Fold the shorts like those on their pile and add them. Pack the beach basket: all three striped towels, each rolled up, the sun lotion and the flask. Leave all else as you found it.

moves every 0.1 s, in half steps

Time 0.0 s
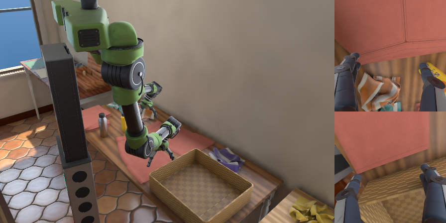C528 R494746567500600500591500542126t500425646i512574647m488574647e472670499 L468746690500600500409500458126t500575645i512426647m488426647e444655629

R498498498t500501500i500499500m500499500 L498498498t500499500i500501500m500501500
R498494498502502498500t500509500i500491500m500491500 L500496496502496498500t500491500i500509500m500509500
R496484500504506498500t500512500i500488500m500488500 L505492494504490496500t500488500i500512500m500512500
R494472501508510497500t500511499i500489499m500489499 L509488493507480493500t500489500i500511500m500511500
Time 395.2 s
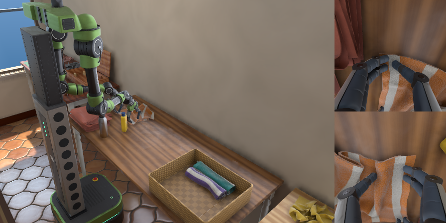C528 R441766719506600505424508436064t500457646i512539647m488538647e397691626 L405767753501600500577500564006t500512646i512489647m488489647e316690704

R502504502t500476499i500523500m500524499
R502506502502500496500t500488500i500521499m500523499 Lt500502500
R504508500498500502500t500498501i500516499m500519499
R504510500493500505500i500513498m500514498
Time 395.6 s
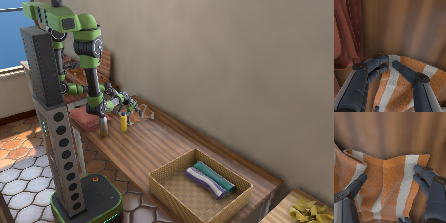C528 R441765720508599507424511436101t500439645i512558647m488558647e396691625 L405767752501600500577499564006t500512645i512489646m488489647e316690704

R504510498493500507500m500510498
R504508500493500507500t500501500 Lt500501501
R504506500493500507500i500501500m500502500
R504506502493500507500t500501500i500498501m500498501
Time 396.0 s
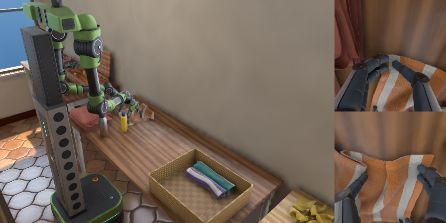C528 R442767720504600503424505436108t500441646i512565645m488567645e398691629 L405767752501600500577500564006t500512645i512489646m488489647e316690704

R506504503493500505500t500510501i500488503m500488503
R506502503496500504500t500518501i500481503m500481503
R506502503t500521500i500479502m500479502
R504504502t500514499 Li500498501
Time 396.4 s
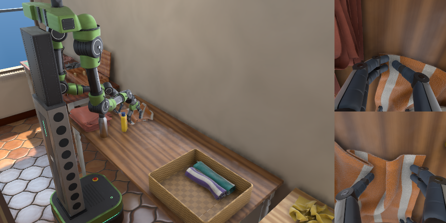C528 R443767721501600500423500436074t500458646i512549648m488550648e399691631 L405767752501600500577499564006t500512646i512489647m488489647e316690704

R504504502i500490499m500489499 Lm500496501
R506504503t500505499i500491499m500490499
R506504503t500503499i500492499
R506502503m500493500
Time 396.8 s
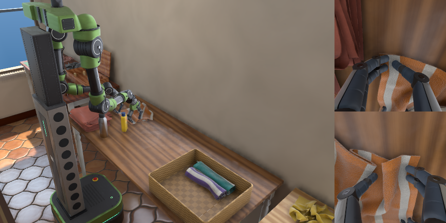C528 R444767721500600500423500436060t500464645i512540647m488542646e399691632 L405767752501600500577499564006t500512646i512489647m488489646e316690704

R504502502t500502500i500495500
R504502502t500501500
R504502502
R504502502m500497500 Lm500497502
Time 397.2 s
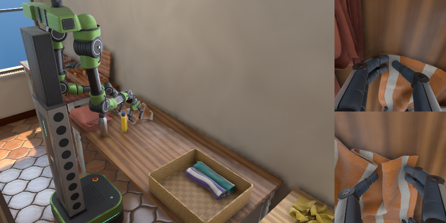C528 R444767722500600500423500436056t500465645i512538647m488539647e399690633 L405767752501600500577499564006t500512646i512489647m488489646e316690704

hold
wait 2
Rt500499500i500499500
R500502500500500500500t500491502i500506501m500506501
Rt500479503i500520502m500519502
